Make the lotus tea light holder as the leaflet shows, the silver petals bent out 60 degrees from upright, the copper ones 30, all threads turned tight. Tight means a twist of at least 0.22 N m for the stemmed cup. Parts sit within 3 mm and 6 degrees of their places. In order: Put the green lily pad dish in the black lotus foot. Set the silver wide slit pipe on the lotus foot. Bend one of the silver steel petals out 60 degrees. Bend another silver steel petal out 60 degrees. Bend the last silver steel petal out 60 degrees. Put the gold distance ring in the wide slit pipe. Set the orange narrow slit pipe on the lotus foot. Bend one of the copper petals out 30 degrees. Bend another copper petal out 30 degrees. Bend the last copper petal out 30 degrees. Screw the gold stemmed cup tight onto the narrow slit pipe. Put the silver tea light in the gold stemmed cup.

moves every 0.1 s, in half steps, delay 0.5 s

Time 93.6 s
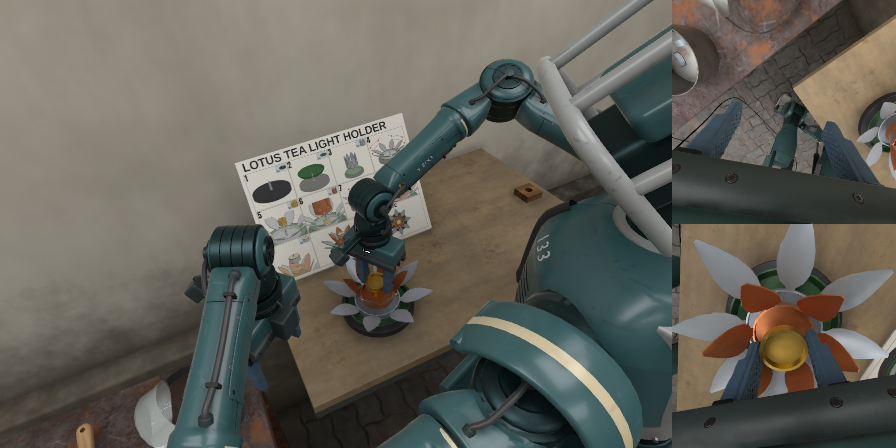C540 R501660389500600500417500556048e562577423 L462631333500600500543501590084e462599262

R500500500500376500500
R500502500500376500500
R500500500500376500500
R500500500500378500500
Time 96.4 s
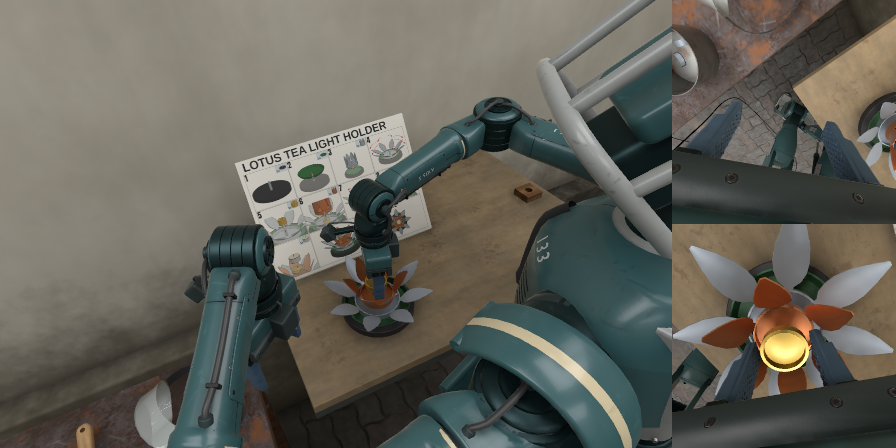C540 R501660389500600500490500599052e563596430 L462631333500600500543501590084e462600262

R500500500500602500490
R500500500498620499490
R500500500498622499490e497488496
R500500500498624499500
R500500500500622500500
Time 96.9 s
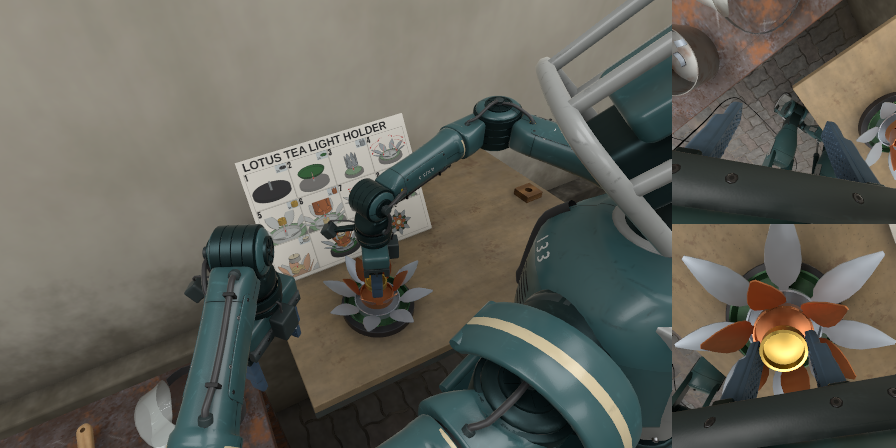C540 R501660389500600500514500599044e563595429 L462631333500600500543500590084e462599262

R502500501500624500500
R502500501498624499500
R502500501498624499500
R502500501500624500500
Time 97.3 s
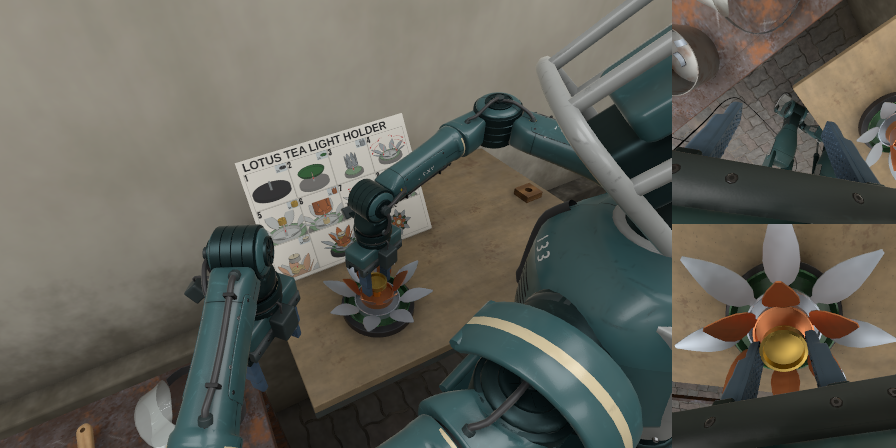C540 R501660389500600500585500553044e563593429 L462631333500600500543501590084e462599262

R502500501500624500500
R502500501498624499500e498480495
R502500501498624499500
R502500501498624499500
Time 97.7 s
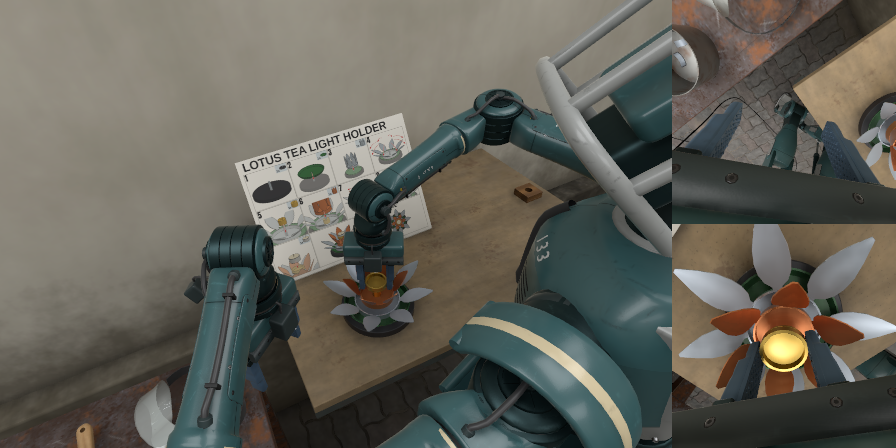C540 R501660389500600500594500467044e563592429 L462631333500600500543500590084e462599262

R502500501498622499500
R503500499498622499500
R503500499498624499500
R503500499497624501500
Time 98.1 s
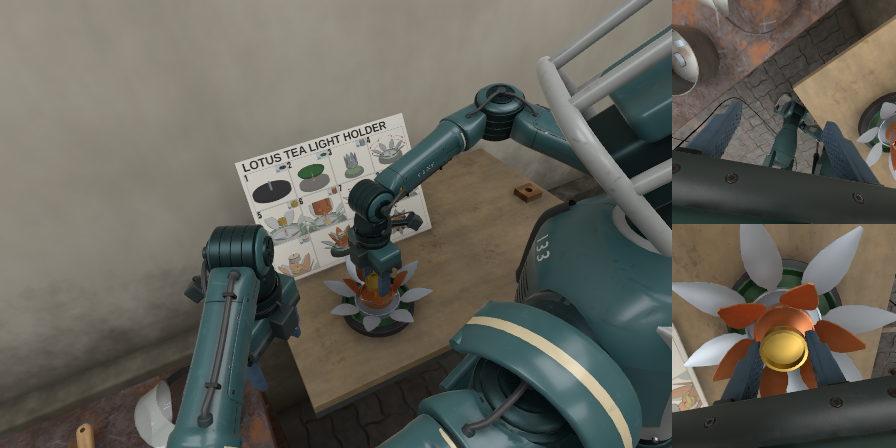C540 R501660389500600500533501406044e563588428 L462631333500600500543500590084e462599262

R503500499497624501500
R503500499497624501500
R501500498497624501500
R501500498497622501500
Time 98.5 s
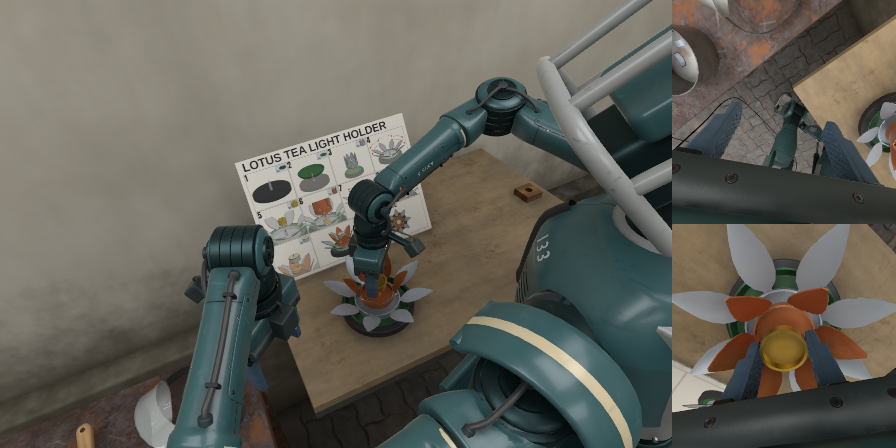C540 R501660389500600501447501415044e562585426 L462631333500600500543501590084e462599262

R501500498499618502500
R501500498499606502500e499476488
R501500498499566502500
hold
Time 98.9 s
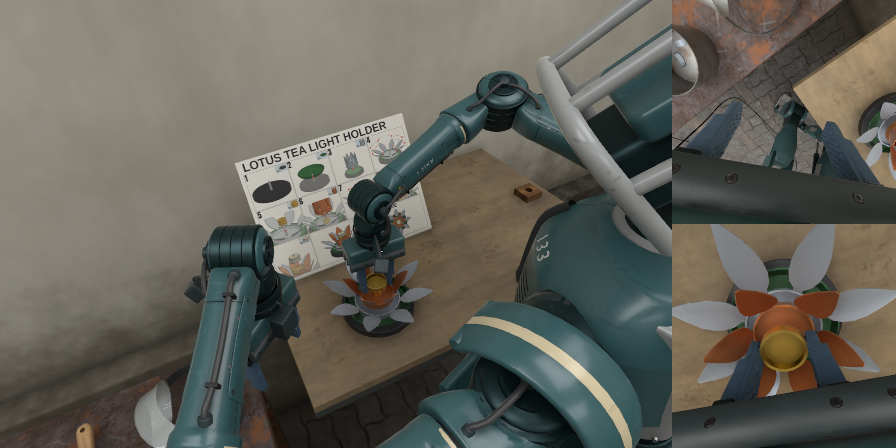C540 R501660389501600501401501489044e562582425 L462631333500600500543501590084e462599262

hold
hold
R500500500500488500510
R500500500500472500508
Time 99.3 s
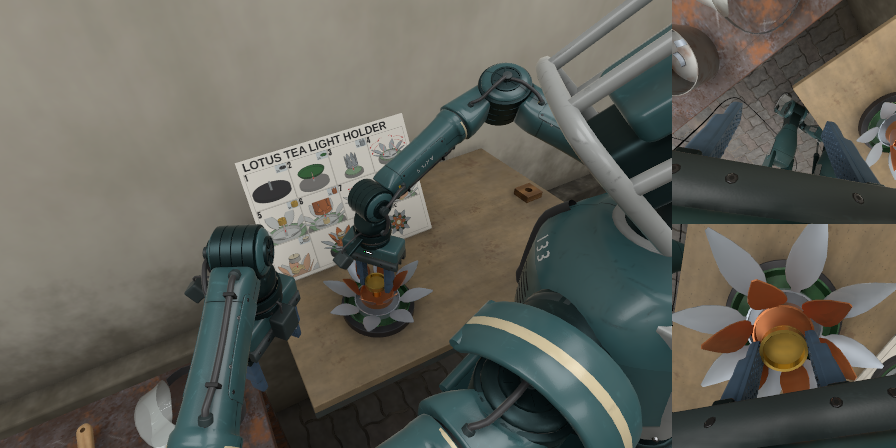C540 R501660389500600500417500556044e562578423 L462631333500600500543501590084e462599262

R500500500502434501500
R500500500501398503500
R500500500500380500500
R500500500500378500500
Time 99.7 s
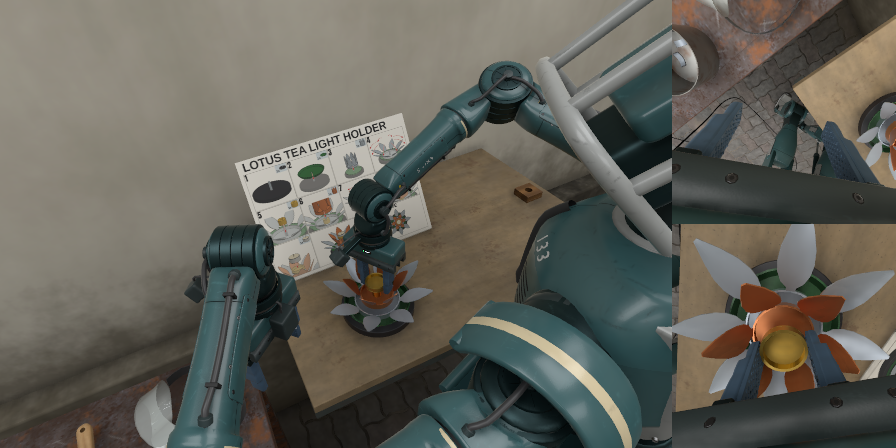C540 R501660389500600500417500555048e562578423 L462631333500600500543501590084e462599262

R500500500500376500500
R500500500502378501500
R500502500502376501500
R500500500500376500500
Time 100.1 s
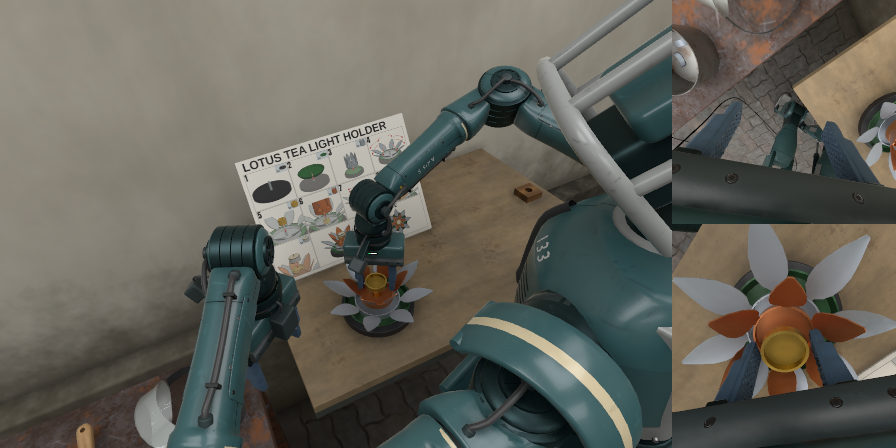C540 R501660389500600500400500495052e562582425 L462631333500600500543501590084e462599262

R500500500500376500500e502512505
R499500502500376500500
R500500500500376500500
R500500500500376500500
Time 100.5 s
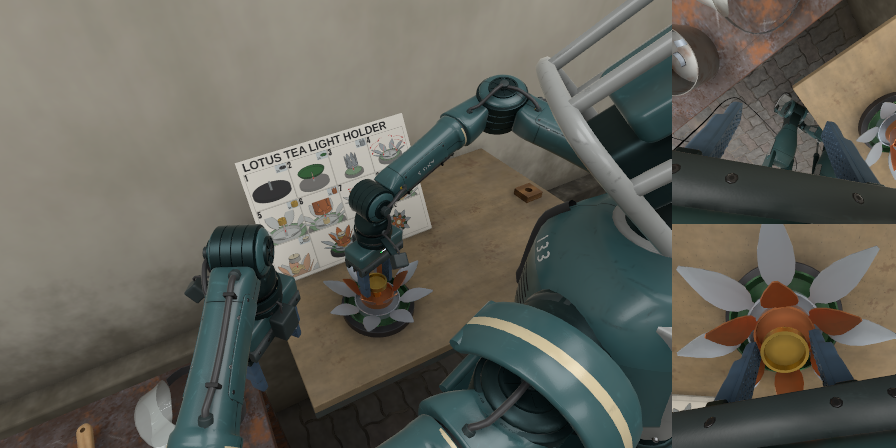C540 R501660389500600500442500419052e563586427 L462631333500600500543500590084e462599262

R500500500502376501500
R500500500500376500500
R500500500500378500500
R500500500500376500500
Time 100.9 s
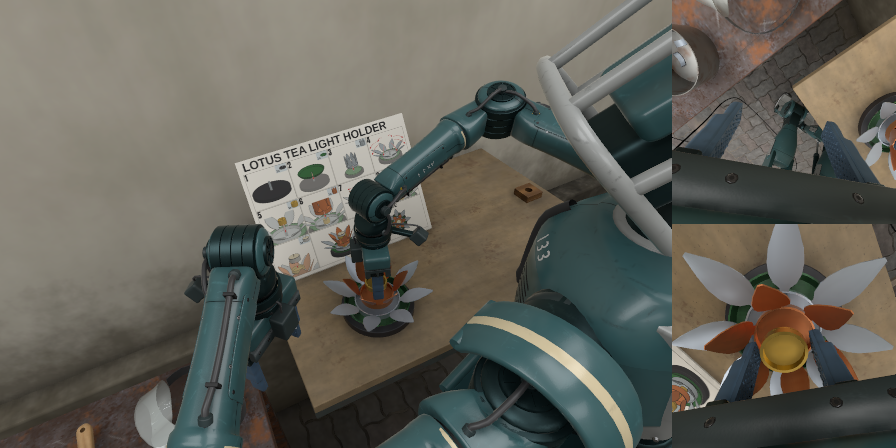C540 R501660389500600500527500404052e563589428 L462631333500600500543500590084e462599262

R500502500500376500500e500504500
R500500500500376500500
R500500500500376500500
R500500500500376500500
